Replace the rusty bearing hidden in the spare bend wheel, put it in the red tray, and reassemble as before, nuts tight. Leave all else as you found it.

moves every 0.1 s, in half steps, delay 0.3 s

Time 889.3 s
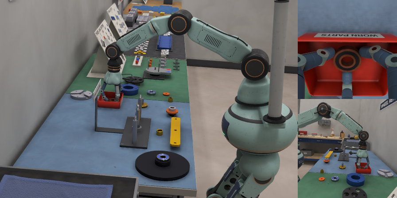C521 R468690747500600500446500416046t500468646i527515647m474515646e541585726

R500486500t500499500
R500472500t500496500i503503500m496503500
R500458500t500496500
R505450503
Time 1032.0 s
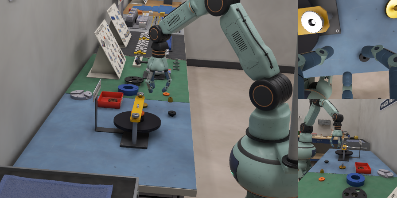C521 R521658706500600500558500582053t500466647i530517647m470517647e572549653

R549554528502410500500
R535548521502412500500
R526542515502414500500
R512532508500434500500
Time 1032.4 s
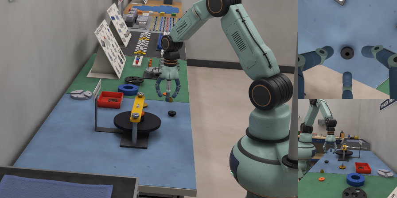C521 R534670714500600500494500600053t500466647i530517647m470517647e574552660

R505522503500456498500
R502512500502476498500
R500504500
hold
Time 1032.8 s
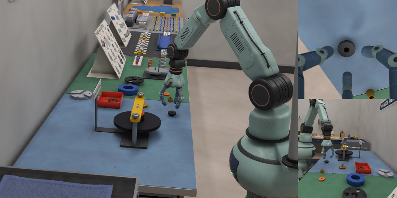C521 R540679717499600500439500579053t500466647i530517647m470517647e574555665

R500500500
R500502500t500501500i499499500m501499500
R500510500
R500522500
R500530502
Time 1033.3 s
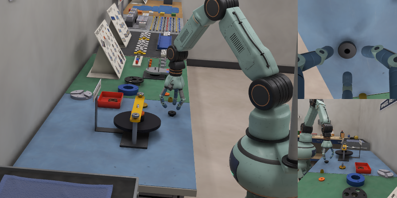C521 R540681717500600500431500572053t500466647i530517647m470517647e573556665

R500532502
R500528500
R500520500t500506500i495497500m505497500
R500514500
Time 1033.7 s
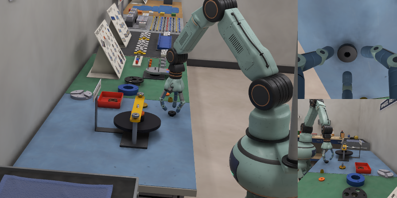C521 R540685717501600500431500572051t500467647i529517647m471517647e572558667

R500508500t500506500i495497500m505497500
R500504500t500505500i495497500m505497500
Rt500502499i497499499m503499499
Rt500506498i493496497m507496497
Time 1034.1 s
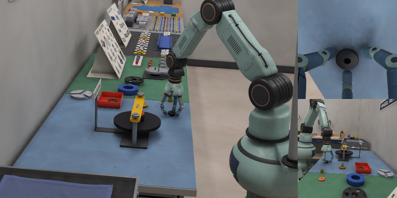C521 R540689717501600500431500572043t500471647i526515647m474515647e571561669

Rt500509496i489493495m511494495
Rt500507497i492494496m508495496
Rt500508497i490494496m509495496
hold
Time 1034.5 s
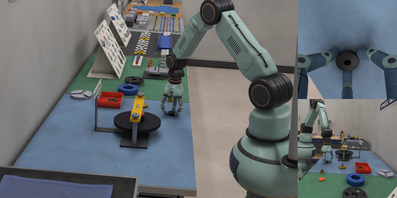C521 R540690717500600500431500572034t500475646i522513646m479512646e571561669

hold
R500484500
R500466498500496500500
R493448489500478500500
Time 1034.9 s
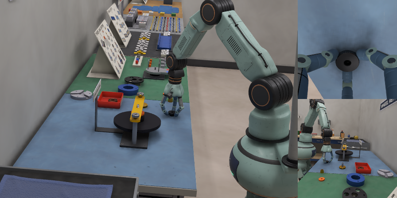C521 R540690717500600500431500572032t500476646i521513646m480512645e571561669

R484438477500456500500t500508497i490493495m509495496
R471436463500432500500t500510496i488492494m511494495
R465442453500414500500t500511495i487491493m513493494
R459446446500406498500t500512495i486491493
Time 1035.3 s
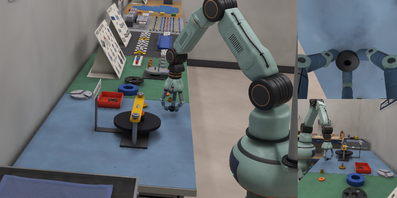C521 R539682716500600501423500564032t500476646i521513646m480512645e572557666

R456450442500404498500m513492494
R454454441500404498500t500511496
R454458441498404500500
R451462437498404500500
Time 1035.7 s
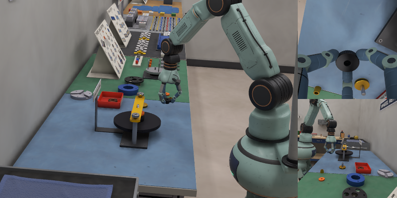C521 R531669705500600501400500505031t500476646i521512646m480512645e574550656

R450466435500406500500
R448468436500404500500
R450472435500404498500
R450474433500404500500
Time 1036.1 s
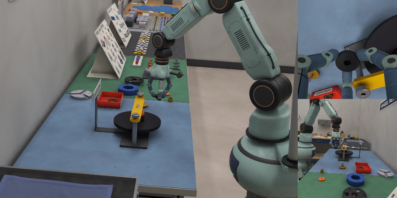C521 R521661692500600500422500438031t500476646i521512646m480511645e573546647

R450474435500406500500
R451478439500406500500
R457488444498404500500
R465500455498404500500
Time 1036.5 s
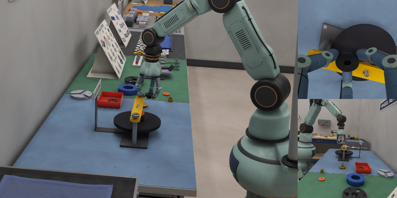C521 R510654678500600500482500402031t500476646i521512646m480511645e572544640

R474512467500408500500
R485518481500426500500i487490494
R494518493500450500500
R500510500500476500500
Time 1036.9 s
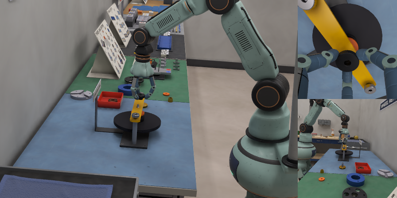C521 R501653667500600500551500414031t500476646i521512646m480511645e569545635

R500504500500492502500
R500500500
hold
hold
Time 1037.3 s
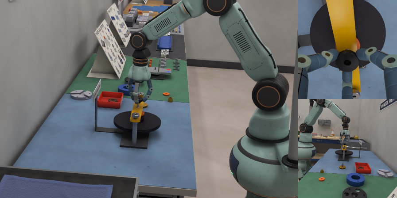C521 R500656666501600500575500434031t500476646i521512646m480511645e566546635

hold
R502500500
R502502500
R502506500
R500510500
R500510500
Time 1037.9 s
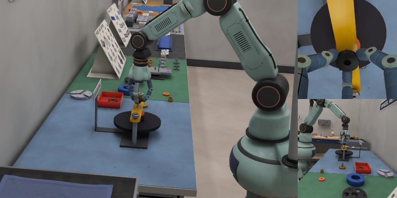C521 R500656666500600500576500434031t500476646i521512646m480511645e567546635

R500510500
R500510500
R500510500
R500506500
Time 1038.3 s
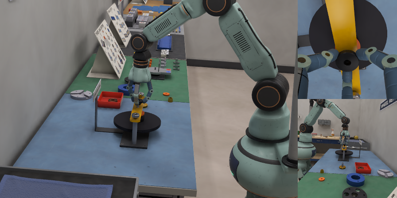C521 R500658666500600500575500434031t500476646i521512646m480511645e566546635

R500502500
hold
hold
R500502500500546500500
